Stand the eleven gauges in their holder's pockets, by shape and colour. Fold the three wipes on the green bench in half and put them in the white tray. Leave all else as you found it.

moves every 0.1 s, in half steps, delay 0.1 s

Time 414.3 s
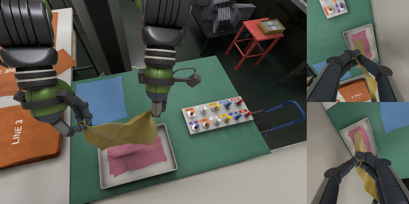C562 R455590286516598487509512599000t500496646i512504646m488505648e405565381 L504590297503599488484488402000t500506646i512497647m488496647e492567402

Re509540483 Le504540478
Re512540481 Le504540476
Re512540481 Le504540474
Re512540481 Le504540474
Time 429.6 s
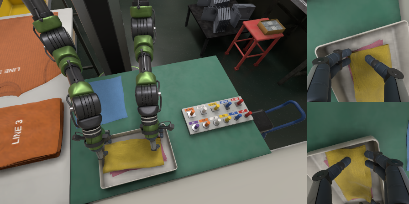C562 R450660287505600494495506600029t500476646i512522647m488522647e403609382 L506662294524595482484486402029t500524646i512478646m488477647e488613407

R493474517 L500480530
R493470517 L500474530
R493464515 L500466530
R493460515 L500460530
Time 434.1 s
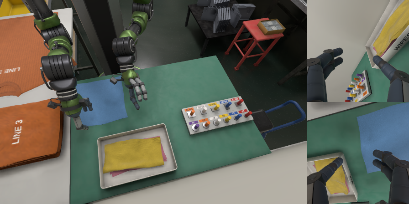C562 R431644313503600497489504599065t500458646i512541647m488540647e390619403 L486634325534513407474596503066t500542646i512460646m488459647e487623460

R475508532 L471504532513570433500
R473508532500498502500 L473506532511570433500
R473506532500496500500 L475508532511570433500
R475508532 L475508532513570433500
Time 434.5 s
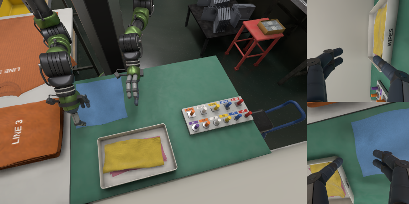C562 R427645317502600497488503599065t500458646i512541647m488540647e387621407 L480634330502513401513598513066t500542646i512460646m488459647e487622467

R476506530502498500500 L478510530513570433500
R475508532502498502500 L476510530513570435500
R476508530 L476512530513570435500
R475508532502498502500 L476512530513572435500
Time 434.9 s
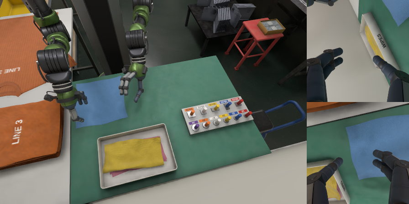C562 R423647323501600498486502599065t500458646i512541647m488540647e384622413 L475637335468527409555583505066t500542646i512460646m488459647e486621470

R475508532 L476512528513572435500
R475508532502498500500 L474514528515572435500
R476508530500496500500 L474514526515572435500
R476508530 L474516528515572435500
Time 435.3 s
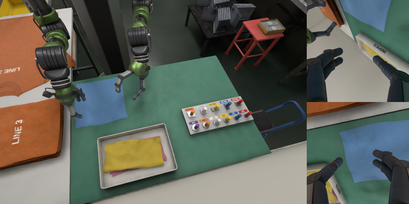C562 R420648327501600498486502599065t500458646i512541647m488540647e382623417 L472639339451545425577563487066t500542646i512460646m488459647e485622468

R475506532 L472516528513572435500
R475508532502498500500 L472518528513572435500
R475506532502498502500 L470520526515572437500
R475508532502498502500 L470520526515570437500
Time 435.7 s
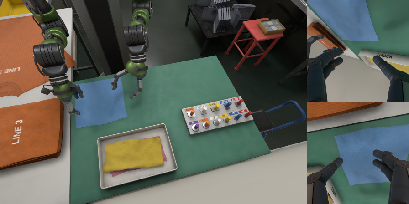C562 R416649331501600499484502599065t500458646i512541647m488540647e379623423 L467642344446568450584536459066t500542646i512460646m488459647e485622462

R476508530 L470522526515570437500
R476510530502498500500 L470524526515570439500
R476512530 L470526526515568441500
R478514528500496500500 L470530526514564445500
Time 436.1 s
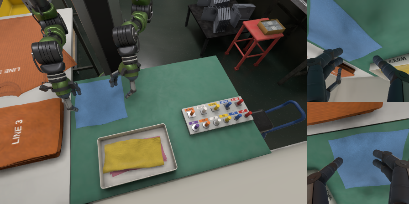C562 R412651336500600499483501599065t500458646i512541647m488540647e376623428 L463647348459588475571514431066t500542646i512460646m488459647e486623455

R480518526 L472530522514558449500
R482520525500498502500 L474532522512554453500
R484522523 L476534520511548459500
R484524521 L481534517509544463500
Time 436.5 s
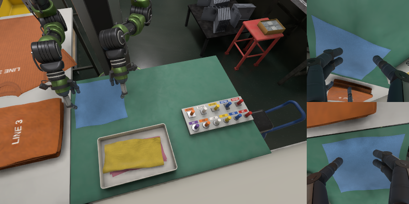C562 R409654340500600499481501598065t500458646i512541647m488540647e374623435 L458653352483598493545502411066t500542646i512460646m488459647e485623450

R487524517502498500500 L483534515508536471500
R491526513 L487534513506530476500
R493526509 L491532509505520482500
R497526508 L493530508503514488500
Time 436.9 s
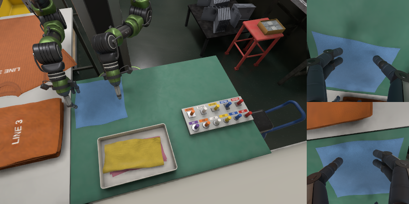C562 R407658342500600500481500598065t500458646i512541647m488540647e373622438 L456658354497600499529500404066t500542646i512460646m488459647e484623449

R498524506 L496526504
R500524504 L498524504
R500522502 L500522502
R500522502 L500522502
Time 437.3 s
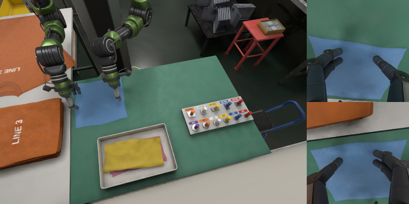C562 R407662343500600500481500598065t500458646i512541647m488540647e372622439 L456662355500600500526500403066t500542646i512460646m488459647e484623449

R500520502 L500520502
R500518502 L502518502
R500516502 L502516502
R500514502 L502514502
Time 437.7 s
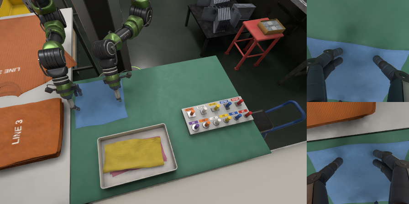C562 R407665343500600500481500598065t500458646i512541647m488540647e372622439 L456665355500600500526500403066t500542646i512460646m488459647e485623450

R500510502 L500510502
L500506502
R500502502
hold
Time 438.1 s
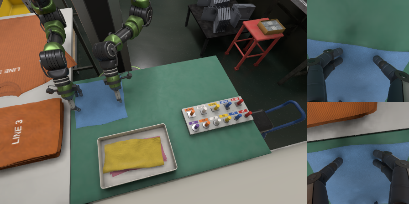C562 R407667343500600500481500598065t500458646i512541647m488540647e372622440 L456667355500600500526500403066t500542646i512460646m488459647e485623450

L500500502
hold
hold
hold
hold
R502500500
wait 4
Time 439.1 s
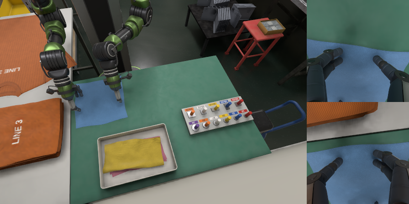C562 R407667343500600500481500598065t500458646i512541647m488540647e372622440 L456667355500600500526500403066t500542646i512460646m488459647e485623450

R500500502 L500500502
R500504502 L500504502
R500506502 L500506502
R500508502 L500508502
R500510502 L500510502
R500510502 L500510502
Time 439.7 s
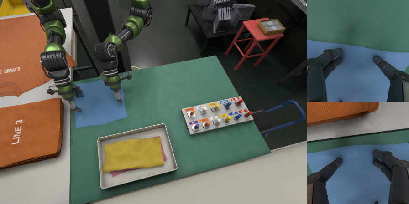C562 R407668343500600500481500598065t500458646i512541647m488540647e372622440 L456669355500600500526500403066t500542646i512460646m488459647e485623451

R500510502 L500510502
R500508500 L500510502
R500510500
R500508500 L500508502
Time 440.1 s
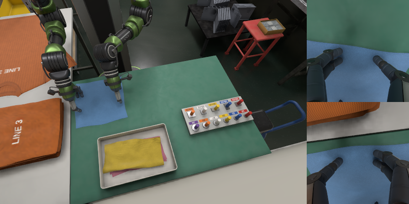C562 R407669343500600501481499598066t500458646i512541646m488540647e372622440 L456669355500600500525500403066t500542646i512460646m488459647e485623451

hold
Lt500499500i500499501
hold
Rt500500499 L500506502
hold
R500506502
R500506502498500500500
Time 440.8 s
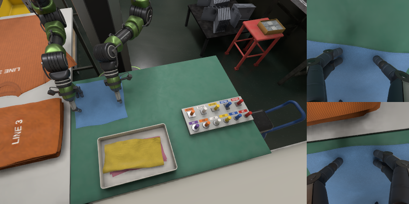C562 R407669343500600501481499598066t500458645i512541646m488541646e372622439 L456669355500600500526500403066t500542646i512459646m488459647e485623450

Lm500499500
R500506502500500500500t500500501
Li500499501
Ri500499501
L500506502
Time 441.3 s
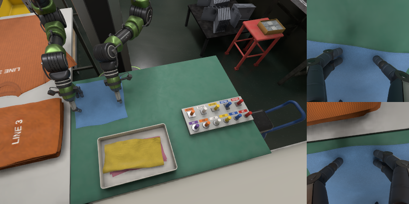C562 R407669343500600501481499598066t500459646i512541647m488541647e372622439 L456669355500600500525500403066t500542646i512459647m488459647e485623450

Rt500499500
hold
Lt500500499m500501500
Lm500501500
Lm500501500
Lm500499500
Lt500500501i500498500m500499500
Lm500499500
Lm500500501
Rt500499500 Lm500501500
R500506502500500500500 Lm500501500
R500506502502500500500
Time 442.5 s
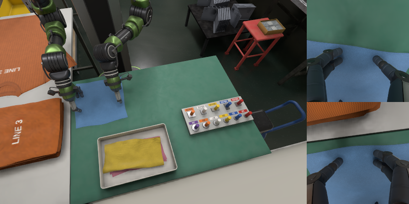C562 R407669343499600501481499598066t500458645i512541647m488541647e372622439 L456669355500600500525500403066t500542646i512459646m488459647e485623450

Ri500499500
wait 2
R500508502 Li500498501m500500501
Lm500499500
Lm500500499
Ri500498500 Lm500500499
Lm500500501
Lm500500501
hold
Rt500498501
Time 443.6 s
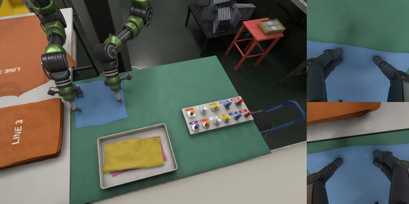C562 R407669343499600502481498598066t500458645i512541646m488541647e372622439 L456669355500600500525500403066t500542646i512459647m488459647e485623450

L500508502502500500500
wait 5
Lt500501500m500500499
Rt500498500
hold
hold
Rt500504500i500494500m500495500 Lt500495500i500504500m500505501
Rt500505500i500495500 Li500505500
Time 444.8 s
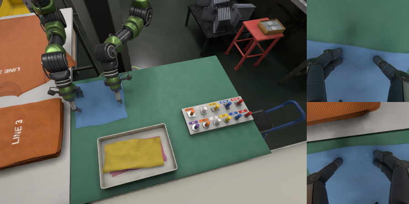C562 R407669343499600501481499598066t500458645i512541646m488541647e372622439 L456669355500600501525501403066t500542645i512459647m488459646e485623450

hold
Rt500505500i500495500m500495500 Lt500499500m500505500
Rm500495500
Rt500501500i500499500 Li500501500
Rm500495500 Lt500499500m500505500
Lm500505500
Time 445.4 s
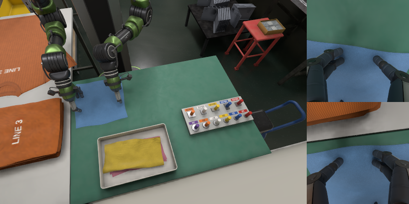C562 R407669343500600502481498598063t500459645i512540646m488538647e372622439 L456669355500600501525501403064t500542645i512460647m488463647e485623450

Rt500501500m500495500
Lt500497500i500502500m500502500
Lt500491499i500507499m500507499
Rm500495500 Lt500485498i500511499m500511498
L502506500t500483498i500513499m500514498
Lt500484498i500513499m500513498
R500506502t500503500i500498500m500498500 L502506500t500487498i500515498m500511498
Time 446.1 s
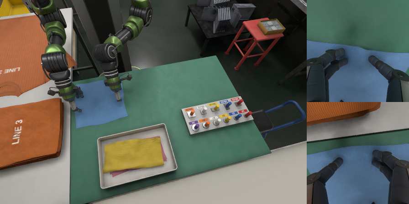C562 R407669343500600502481498598063t500458645i512539646m488538647e372622439 L456669355500600501525501403040t500527643i512466646m488475645e485623450

Rt500509499i500493499m500493499 Lt500490498i500516498m500509499
Rt500515498i500489499m500488498 Lt500492498i500516498m500508499
Rt500517498i500487499m500486498 Lt500493499i500514498m500507499
Rt500515498i500488499m500486498 Lt500494499i500514498m500507499
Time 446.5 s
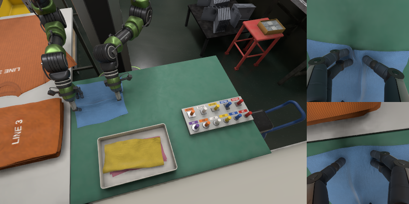C562 R407669343499600502481498598044t500470644i512533646m488530645e372622439 L456670355500600502526502403019t500516641i512477645m488485644e485623450

Rt500512497i500486498m500488498 Lt500495499i500511498m500506499
Rt500510498i500485498m500490499 Lt500495499i500509498m500506499
R500504500498500500500t500508498i500486498m500492499 Lt500495499i500506499m500506499
Rt500506499i500488498m500493499 Li500505499m500506499
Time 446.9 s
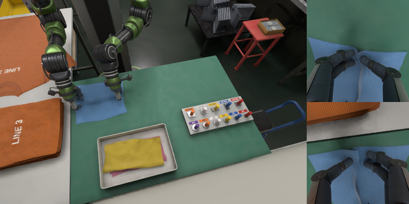C562 R407670343499600502481498598019t500484641i512523645m488517644e372622439 L456670355500600501525501403006t500511641i512488643m488489643e485623450

Rt500506499i500490498m500494499 Lt500496500i500504500m500506500
Rt500505500i500491499m500495500 Li500505500
Rt500504500i500492499m500496500 Lt500496499i500505499m500506499
Rt500505499i500493499m500495499 Lt500495499i500506499m500507499
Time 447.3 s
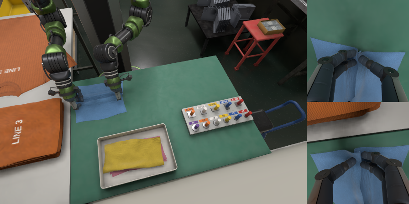C562 R407670343499600502481498598007t500489641i512514644m488511644e372622439 L456670355500600501525501403002t500509641i512489644m488492644e485623450

Rt500505499i500493499m500495499 Lt500494498i500506498
Rt500505499m500495499
Rt500506499i500493499m500495499 Lt500494498i500506498m500507498
Rt500506498
Rt500507498i500492498m500494498 Li500506498
Rm500493498 Lt500493498i500506498
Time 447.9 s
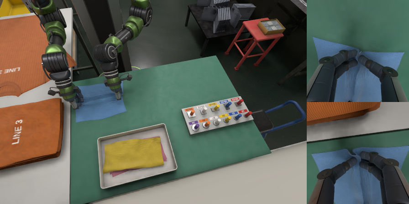C562 R407670343499600502481498598004t500490642i512513645m488509644e372622439 L456669355500600501525501403000t500509642i512491644m488494644e485623450

Rt500507498i500492498
Rt500505498i500495498m500494498 Li500506498m500507498
Rt500505498i500495499m500493498 Lt500493497i500507498
Rt500505498
Lm500508497
Rt500506498i500496499m500492498 Li500507497
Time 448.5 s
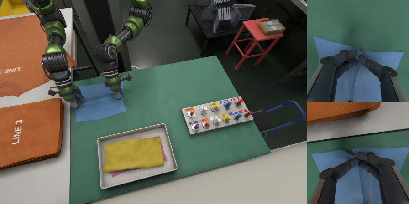C562 R407670343499600502481498598000t500494642i512506644m488507645e372622439 L456669355500600501525501403000t500508642i512492645m488494644e485623450

Lt500492497
R500500500m500492497
R500498500t500502499i500500499m500496498 L502506502
R500494500t500490502i500511501m500508500
R500486500t500479504i500520503m500519502
R500478502t500478503i500521503m500521502
R502472502t500485502
